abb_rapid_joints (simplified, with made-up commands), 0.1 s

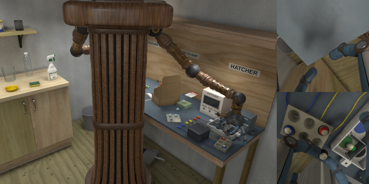R joints 84 44 77 71 -41 -86 -88, -263 -787 915, 2 -1 -100, 46 -89 2, 19, tips 0 -19 162, 116 0 177, 0 19 162, -116 0 176. L joints 27 52 -78 78 51 -92 94, 729 88 1019, 0 0 -100, -67 -74 1, 46, tips 0 32 163, 144 0 159, 0 -33 163, -146 0 157. Torso joints 602. Base. Camera -1605 -21 1858, 91 -7 -42, -6 -100 3
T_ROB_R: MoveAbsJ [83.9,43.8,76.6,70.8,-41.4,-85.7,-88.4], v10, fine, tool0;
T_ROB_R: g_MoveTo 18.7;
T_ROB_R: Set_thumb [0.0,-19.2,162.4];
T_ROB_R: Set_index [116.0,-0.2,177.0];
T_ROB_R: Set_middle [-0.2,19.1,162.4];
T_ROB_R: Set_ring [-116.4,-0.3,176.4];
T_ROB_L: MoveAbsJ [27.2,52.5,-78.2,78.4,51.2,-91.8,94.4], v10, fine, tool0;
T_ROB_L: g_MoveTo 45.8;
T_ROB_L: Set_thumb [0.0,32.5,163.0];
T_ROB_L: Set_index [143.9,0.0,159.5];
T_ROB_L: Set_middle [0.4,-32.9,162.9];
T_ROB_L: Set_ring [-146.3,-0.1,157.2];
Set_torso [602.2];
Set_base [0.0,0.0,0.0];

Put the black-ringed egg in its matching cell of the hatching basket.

T_ROB_R: MoveAbsJ [82.1,43.6,74.7,69.2,-40.3,-85.9,-97.8], v300, fine, tool0;
T_ROB_R: g_MoveTo 4.1;
T_ROB_R: Set_thumb [0.0,-14.3,159.3];
T_ROB_R: Set_index [115.8,-0.2,177.2];
T_ROB_R: Set_middle [-0.2,12.0,157.9];
T_ROB_R: Set_ring [-115.9,-0.3,176.6];
T_ROB_L: MoveAbsJ [27.3,52.4,-78.2,78.4,51.2,-91.8,94.4], v10, fine, tool0;
T_ROB_L: Set_index [147.4,0.0,156.1];
T_ROB_L: Set_middle [0.4,-33.0,162.8];
T_ROB_L: Set_ring [-146.1,-0.1,158.0];
